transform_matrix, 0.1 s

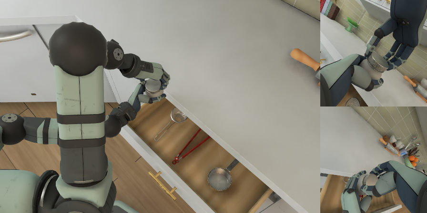R 464 -317 1035, 3 0 -100, 18 -98 0, 37, tips 17 12 104, 18 60 105, 4 64 105, -11 60 103. L 461 -339 996, 17 -98 -4, -99 -17 0, 26, tips 12 -18 103, 18 -63 104, 4 -51 104, -10 -58 102. Camera -26 -405 1758, 49 8 -87, 3 -100 -8
right matrix: 0.983 0.180 0.026 0.464 0.180 -0.984 0.000 -0.317 0.026 0.005 -1.000 1.035; gripper: 0.037; thumb: 0.017 0.012 0.104; index: 0.018 0.060 0.105; middle: 0.004 0.064 0.105; ring: -0.011 0.060 0.103
left matrix: 0.004 -0.985 0.171 0.461 -0.041 -0.171 -0.984 -0.339 0.999 -0.003 -0.041 0.996; gripper: 0.026; thumb: 0.012 -0.018 0.103; index: 0.018 -0.063 0.104; middle: 0.004 -0.051 0.104; ring: -0.010 -0.058 0.102

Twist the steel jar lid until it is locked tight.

right matrix: 0.979 0.206 0.001 0.467 0.206 -0.979 -0.004 -0.316 0.000 0.004 -1.000 1.034; gripper: 0.022; thumb: 0.012 0.037 0.098; index: 0.017 0.050 0.103; middle: 0.003 0.053 0.102; ring: -0.010 0.054 0.100
left matrix: 0.016 -0.983 0.182 0.468 -0.036 -0.183 -0.983 -0.336 0.999 0.009 -0.038 0.995; gripper: 0.011; thumb: 0.019 -0.042 0.097; index: 0.016 -0.050 0.102; middle: 0.004 -0.049 0.103
